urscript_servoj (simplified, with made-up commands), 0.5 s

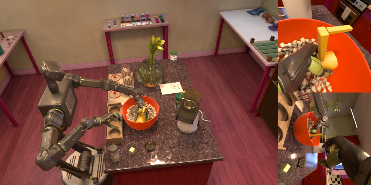R joints 127 80 -111 130 78 -36 -18, 471 -237 1168, 71 -7 -70, 34 91 25, 42, tips 15 19 124, 24 75 125, 6 76 125, -10 40 66, -21 39 59. L joints 71 7 -59 49 83 -62 36, 616 -73 986, -39 -61 -69, -92 25 30, 67, tips 17 -6 125, 21 -88 126, 4 -89 125, -13 -90 121, -28 -85 109. Torso joints 448. Base. Camera 671 -1177 2267, -3 75 -66, 100 -2 -7
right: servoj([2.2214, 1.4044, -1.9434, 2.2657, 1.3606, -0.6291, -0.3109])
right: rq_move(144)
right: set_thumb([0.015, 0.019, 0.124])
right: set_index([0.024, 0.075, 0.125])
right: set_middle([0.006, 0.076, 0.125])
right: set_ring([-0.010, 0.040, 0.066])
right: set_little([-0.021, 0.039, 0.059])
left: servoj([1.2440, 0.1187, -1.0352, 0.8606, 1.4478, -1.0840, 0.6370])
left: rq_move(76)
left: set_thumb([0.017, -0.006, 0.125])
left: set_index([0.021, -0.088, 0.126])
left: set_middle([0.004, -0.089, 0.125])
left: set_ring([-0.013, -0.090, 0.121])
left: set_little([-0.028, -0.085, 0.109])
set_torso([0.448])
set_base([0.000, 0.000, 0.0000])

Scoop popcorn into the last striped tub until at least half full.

right: servoj([2.2184, 1.4034, -1.9453, 2.2637, 1.3586, -0.6258, -0.3116])
right: rq_move(143)
right: set_thumb([0.015, 0.018, 0.124])
right: set_little([-0.021, 0.039, 0.060])
left: servoj([1.2817, 0.1924, -1.1104, 0.8675, 1.4481, -1.1671, 0.5168])
left: rq_move(115)
left: set_thumb([0.017, -0.038, 0.121])
left: set_index([0.021, -0.072, 0.125])
left: set_middle([0.004, -0.080, 0.125])
left: set_ring([-0.012, -0.086, 0.122])
set_base([0.000, 0.000, 0.0002])
